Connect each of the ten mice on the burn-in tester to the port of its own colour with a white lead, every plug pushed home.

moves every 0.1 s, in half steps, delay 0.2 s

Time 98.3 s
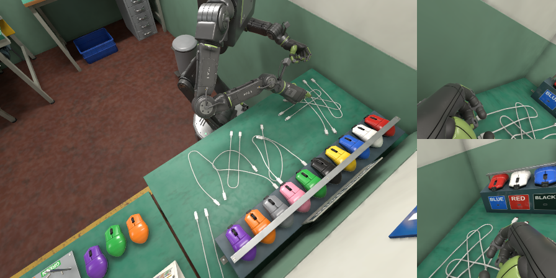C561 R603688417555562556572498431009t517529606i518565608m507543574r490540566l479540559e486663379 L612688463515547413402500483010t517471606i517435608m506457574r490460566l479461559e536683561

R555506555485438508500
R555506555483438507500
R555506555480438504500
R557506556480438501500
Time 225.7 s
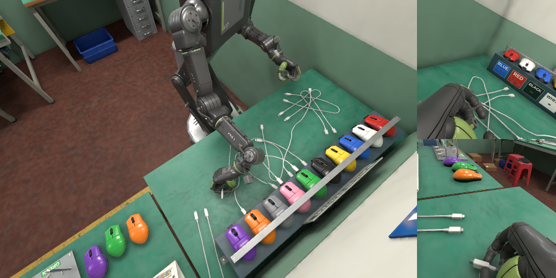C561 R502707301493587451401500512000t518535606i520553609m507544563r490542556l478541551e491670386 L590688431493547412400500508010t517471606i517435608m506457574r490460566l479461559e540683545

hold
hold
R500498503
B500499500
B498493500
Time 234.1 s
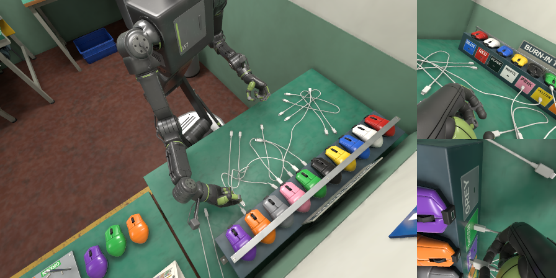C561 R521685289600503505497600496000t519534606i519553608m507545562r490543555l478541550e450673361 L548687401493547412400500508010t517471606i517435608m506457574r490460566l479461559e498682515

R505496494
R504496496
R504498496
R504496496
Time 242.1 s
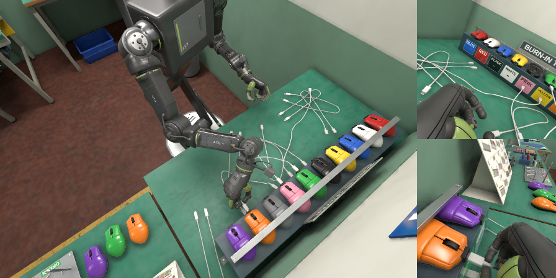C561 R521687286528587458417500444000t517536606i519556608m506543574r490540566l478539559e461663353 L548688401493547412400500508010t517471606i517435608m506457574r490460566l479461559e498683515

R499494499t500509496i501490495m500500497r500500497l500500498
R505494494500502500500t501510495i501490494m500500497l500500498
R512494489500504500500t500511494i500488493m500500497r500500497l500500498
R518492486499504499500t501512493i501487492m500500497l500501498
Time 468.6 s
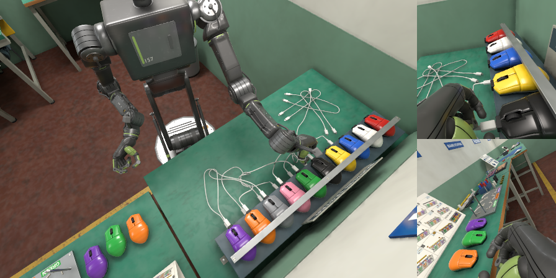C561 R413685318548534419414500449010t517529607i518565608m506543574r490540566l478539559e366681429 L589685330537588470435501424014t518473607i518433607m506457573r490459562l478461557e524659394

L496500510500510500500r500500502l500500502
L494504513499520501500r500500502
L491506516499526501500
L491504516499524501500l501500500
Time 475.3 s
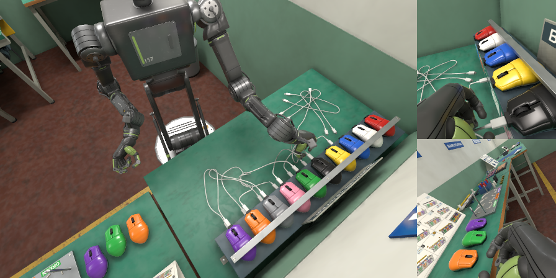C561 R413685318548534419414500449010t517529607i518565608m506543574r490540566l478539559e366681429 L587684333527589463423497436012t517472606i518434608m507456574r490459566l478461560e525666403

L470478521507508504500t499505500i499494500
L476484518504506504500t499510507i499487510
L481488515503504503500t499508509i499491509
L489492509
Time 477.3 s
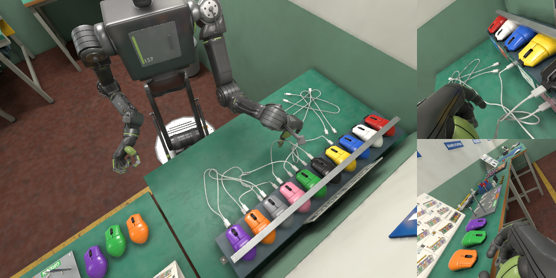C561 R413685318548534419414500449010t517529607i518565608m506543574r490540566l478539559e366682429 L569677348506599492419500442053t516499624i515407625m507456574r490459566l478461560e512666396

hold
hold
L484480515491500495500t500497500i500504499
L468462527482500490500t500494501i501505501l500500499e463522518
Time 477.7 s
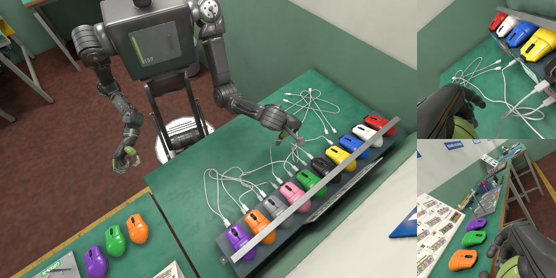C561 R413685318548534419414500449010t517529607i518565608m506543574r490540566l478539559e366682429 L568677349504600495419500442053t515499624i515407625m507456574r490459566l478461560e509666394

L463454518476500484500t500481500i501517500m500500498r500500498l501500498e463522518
L470456495475498480500t500496497i500506492m499500500r500501500l501500500e484516515
L486472458476500481500t501494489i500508482e513504506
L502486429478500486500t501498483i501502484r500500501l500500501e537492498
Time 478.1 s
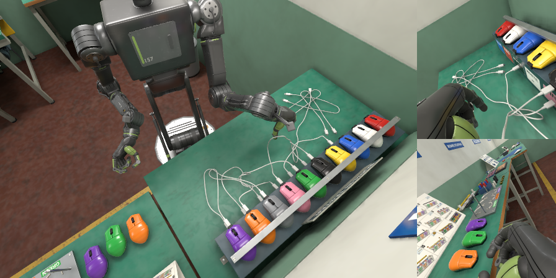C561 R413685319548534419414500449010t517529607i518565608m506543574r490540566l478539559e366681429 L563669351514597481419500442037t515488625i515418626m507456573r490460565l479461559e503669397

L511500421479500487500t500496485i501506490m500500501e542486495
L514512427482500490500t500492491i501509497e527486494
L514524443487502491500t501491497i501506499
L513536458490502493500t501489499i500505500
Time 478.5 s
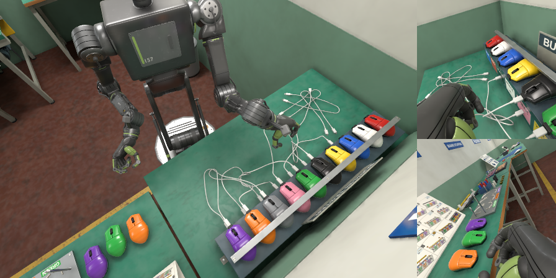C561 R413685318548534419414500449010t517529607i518565608m506543574r490540566l478539559e366682429 L564667336525591467419501441029t516484608i516424608m506456574r490460566l479461560e509668397

L513542471493500496500t501493500i501503500
L513546479494500497500t500500499i501505498m500500498r500500498l500500499
L513546482t500503500i501504500m501500500r500500499l500499500
L512544484t500501500i500503500r500500501l501500500
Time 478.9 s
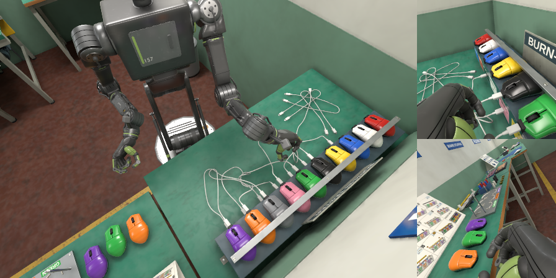C561 R413685318548534419414500449010t517529607i518565608m506543574r490540566l478539559e366681429 L567675326529587461419500441015t517473607i517431608m506456574r490460566l479461560e510667396

L507526493499500499500t500497500i500502501m500500501r500500501l500500501
hold
Lt500497499i500503499l500500499
Lt501490497i502510496m500500497r500500497l500500498
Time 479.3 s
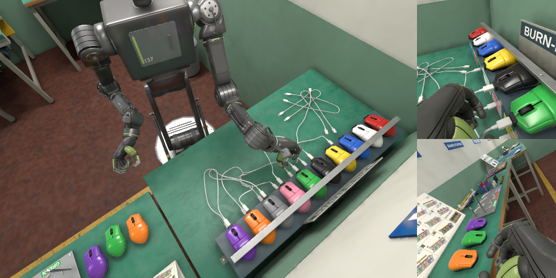C561 R413685318548534419414500449010t517529607i518565608m506543574r490540566l478539559e366681430 L569683323529587460419500441013t517474606i518435607m506456574r490460566l479461560e510668397

L500500500t500498499i500503499m500501500r500500499l500500499
L504504496t500501501i499498501m500500501r500500501l500500501
L505510491500496500500t500504502i499494503
L505514491r500500501
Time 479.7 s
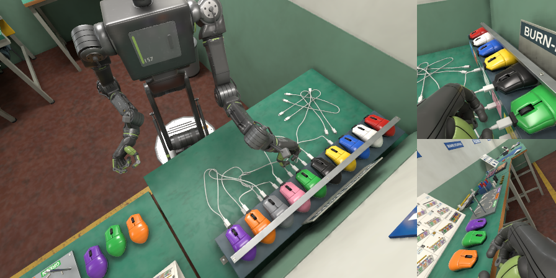C561 R413685318548534419414500449010t517529607i518565608m506543574r490540566l478539559e366681430 L569683323529587460419500441003t518467604i519442605m506456572r490460564l478461558e510668397

L505512491499496501500
L504506496
hold
hold
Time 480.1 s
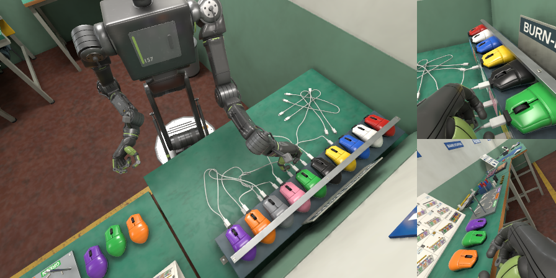C561 R413685318548534419414500449010t517529607i518565608m506543574r490540566l478539559e366681429 L570686321530587461421500439010t518471606i518436608m506456574r490460566l478461560e510666395

hold
Lt500498499i500502499l501500499
Lt501493498i501506497m500500497r500500498l501500498
Lt500495500i500505500m500501500r500499500l501500500
Li500504501m500500501r500500501
Li500503501r500500501l500500501
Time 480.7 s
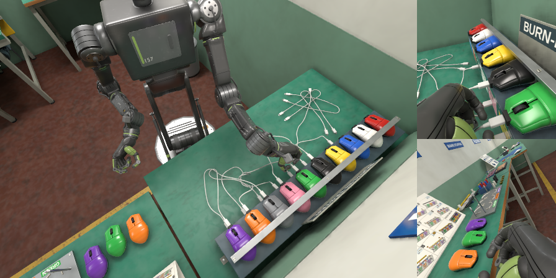C561 R413685318548534419414500449010t517529607i518565608m506543574r490540566l478539559e366681430 L571686321530587460421500439005t518467605i518439606m506456573r490460565l479461559e510666395

Lt500499500i501505500
Lt500498500i501505500
Lt500497500i500499500
Lt500499499i500503498
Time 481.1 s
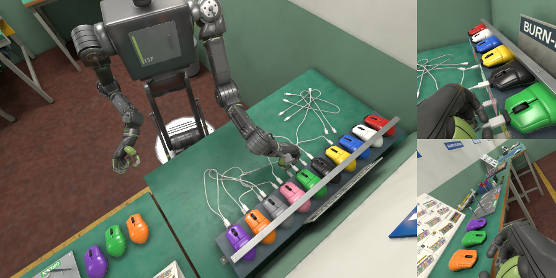C561 R413685318548534419414500449010t517529607i518565608m506543574r490540566l478539559e366681429 L571686321530587460421500439001t518465606i518442608m506457574r490460566l479461560e510666395

Lt501492495i502509494m500500497r500500498l500500498
Lt502487492i503515491r500500497
Lt502485491i503517490m500500497r500500497l501500497
Lt502484490i503517489m500500497r500500497
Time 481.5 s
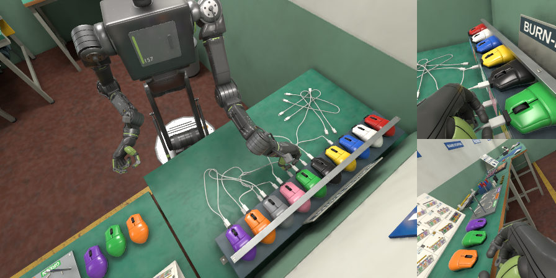C561 R413685318548534419414500449010t517529607i518565608m506543574r490540566l478539559e366681429 L571686321530587461421500439000t518465606i519443608m506456573r490460565l479461559e510665395

L500498500500498500500m500500497r500500497l501499497
L503500497m500500497r500500497
L505500491500496500500m500500497r500500497l500500498
L508498488499496499500m500500497r500500497l500500498
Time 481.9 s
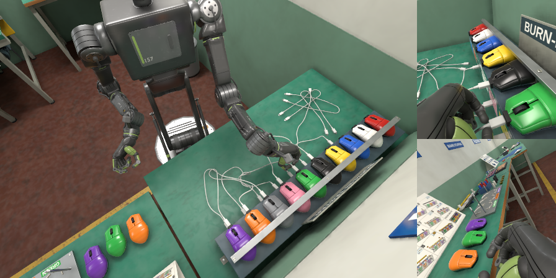C561 R413685318548534419414500449010t517529607i518565608m506543574r490540566l478539559e366681429 L571686321530587461421500438000t517465606i518443608m506456570r490460562l479461556e510665394

L511498485499496499500
L512498484m500500497r500499498l500499498
hold
L505494494499504499500
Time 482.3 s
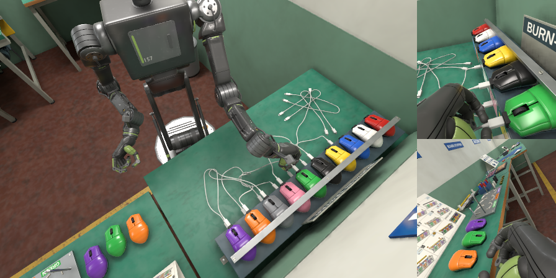C561 R413685319548534419414500449010t517529607i518565608m506543574r490540566l478539559e366681429 L571686321532587462423500436000t516464606i518442609m506456566r490460559l479460553e510663393

L503494500499508499500t503485492m500499498r499499499l500499499
L503494500
hold
Lt502485491r500499499
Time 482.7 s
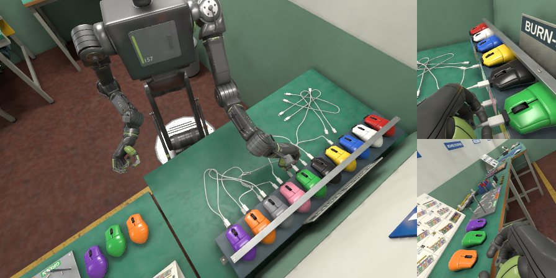C561 R413685319548534419414500449010t517529607i518565608m506543574r490540566l478539559e366681429 L571687320531587461422499437000t518463605i519445607m506456564r490459557l479459552e510665394

hold
L503494497500500500500t502484490i504517489r500499499
L503494497497500506500t502483490r500499499
L503494497495498512500i504518488
L505494494496496507500t502482489
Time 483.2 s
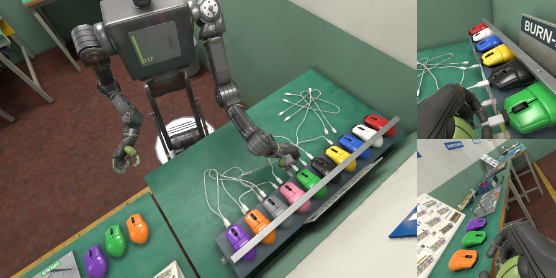C561 R413685319548534419414500449010t517529607i518565608m506543574r490540566l478539559e366681429 L571687321530587461422499438000t518463605i519445607m506455563r490458556l478459551e510665394

L505494491499496501500i504518488
L508494488500496500500
L509494487
L511494485
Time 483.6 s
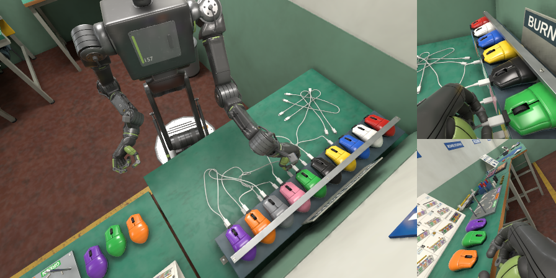C561 R413685319548534419414500449010t517529607i518565608m506543574r490540566l478539559e366681429 L571687320527588460424494435000t518463606i519445608m506455563r490457556l478459551e510664393

L511494485499500499500
L508494491499502499500
L505494497499506499500
L504494498
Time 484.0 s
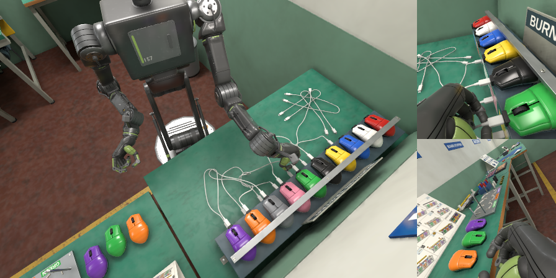C561 R413685319548534419414500449010t517529607i518565608m506543574r490540566l478539559e366681429 L571687320527588460425493434000t517463606i519445608m506455563r490457556l478459551e510662392

hold
hold
hold
L501496499e510500501
L500496500e512502505
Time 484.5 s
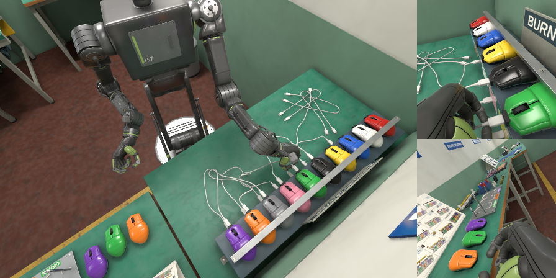C561 R413685319548534419414500449010t517529607i518565608m506543574r490540566l478539559e366681429 L571687320526587459423493436000t518463606i519445608m506455563r490457556l478459551e510664393

Lt502488492i503512492m500500502r500501502l500500501e507500504
L500496500t500498498i500500497m500501506r500502507l501503503
Lt500507501i499492500m500503509r500502506l501503506
Lt500509501i499490500m500501509l501502507
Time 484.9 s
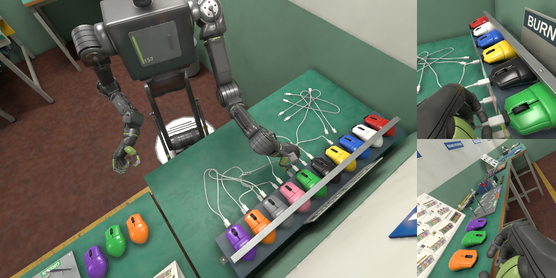C561 R413685318548534419414500449010t517529607i518565608m506543574r490540566l478539559e366681429 L571687320526587459423493436000t518463606i519445608m506455564r490458557l478459552e512664394

L500496503t500510502i499491501r500500502
Lt499504500r500500502
Li500499500m500499501r500500502
L500496503t500499499i500501500r500500502
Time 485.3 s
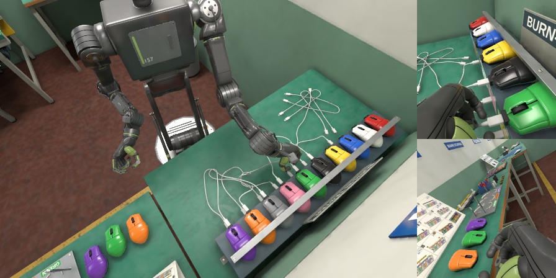C561 R413685318548534419414500449010t517529607i518565608m506543574r490540566l478539559e366681429 L571686320526587459423493437011t518471607i518435608m506457573r490459563l479461559e512664394

L499490504503500497500t500499500r500500502
L496480507504500496500
L488470516505500494500
L479466529507500493500
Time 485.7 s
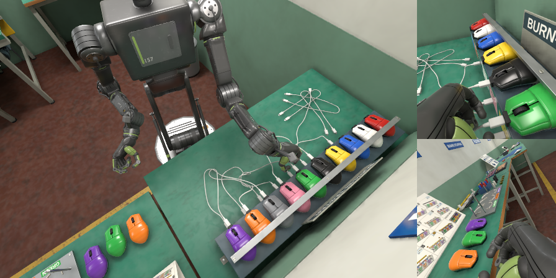C561 R413685318548534419414500449010t517529607i518565608m506543574r490540566l478539559e366681429 L571686321527587460423494436011t517471606i518435608m507456574r490460565l479461559e512664394

L470468543
L466470550
L467478546
L476484535
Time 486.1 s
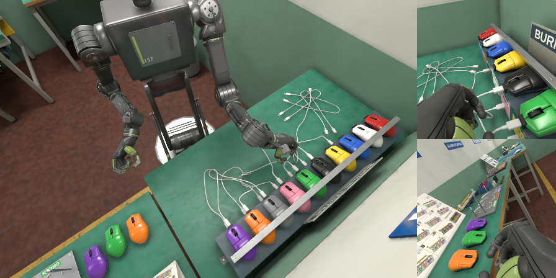C561 R413685318548534419414500449010t517529607i518565608m506543574r490540566l478539559e366681430 L565679328531588463423500436010t517471606i518435608m507456574r490460566l479461559e510667396

L488492519
hold
L499498501
hold
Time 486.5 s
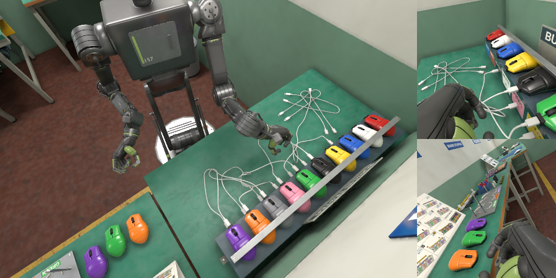C561 R413685318548534419414500449010t517529607i518565608m506543574r490540566l478539559e366681429 L561676334530588463423500436010t517471606i518435608m507456574r490460566l479461559e507672401

hold
B502495503
B506485508
B510474514
B513464519
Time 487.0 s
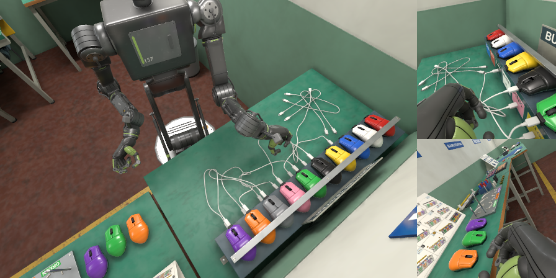C561 R413685318548534419414500449010t517529607i518565608m506543574r490540566l478539559e365681429 L561676334530588463423500436010t517471606i518435608m507456574r490460566l479461559e507671400

B516456523
B520449527
B522444530
B523442531
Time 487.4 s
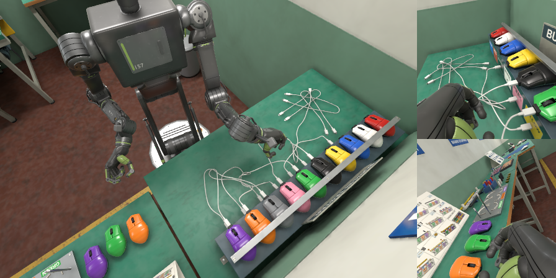C561 R409685309552534421416500445010t517529607i518565608m506543574r490540566l478539559e354681414 L556676331532588464426500433010t517471606i518435608m507456574r490460566l479461559e497671394

B523441532
B523442531
B522445530
B520449528
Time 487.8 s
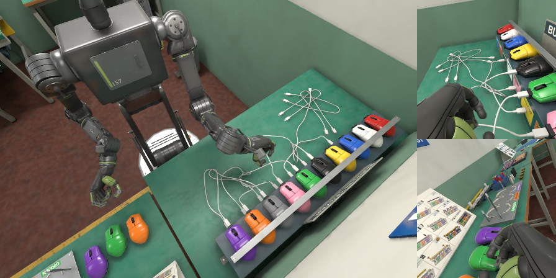C561 R400685285560534427423500437010t517529607i518565608m506543574r490540566l478539559e337681388 L544676323536588468433500425010t517471606i518435608m507456574r490460566l479461559e481671381

B517455524
B514463519
B510473514
B506483509
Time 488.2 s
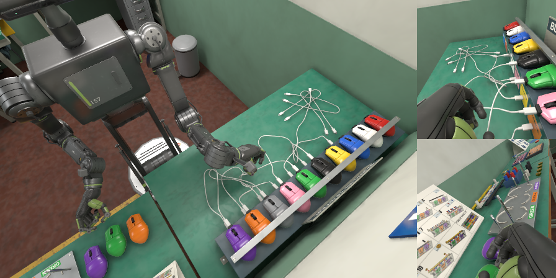C561 R395685266566534433428500430010t517529607i518565608m506543574r490540566l478539559e324681363 L535676316538588471440500420010t517471606i518435608m507456574r490460566l479461559e468671368

B502494504
hold
hold
hold
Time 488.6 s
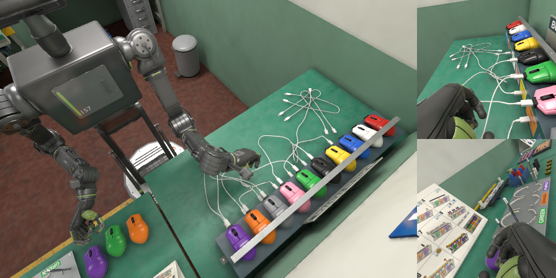C561 R394685259568534435431500428010t517529607i518565608m506543574r490540566l478539559e319681354 L532676313539588473442500418010t517471606i518435608m507456574r490460566l479461559e463672364

hold
hold
hold
hold
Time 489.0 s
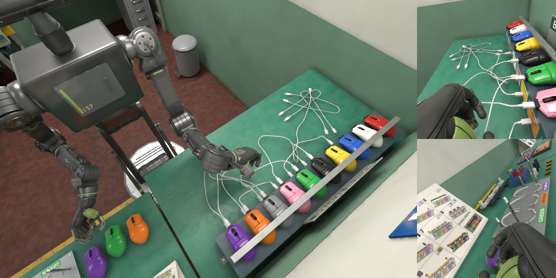C561 R395685260568534435430500428010t517529607i518565608m506543574r490540566l478539559e319681354 L533676314539588472442500418010t517471606i518435608m507456574r490460566l479461559e463671364

hold
L484496491500508500500e503504505
L465494476499516499500e503506511
L447492463499524499500e492508509
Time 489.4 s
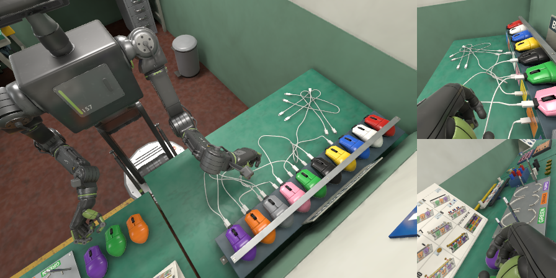C561 R394685259568534435430500428010t517529607i518565608m506543574r490540566l478539559e319681354 L533676314539588472442500418010t517471606i518435608m507456574r490460566l479461559e463671364

L437492454499530499500e492506506
L438496450499530499500e499504507
L451500450497526500500e497502500
L472510453497520500500e494498492
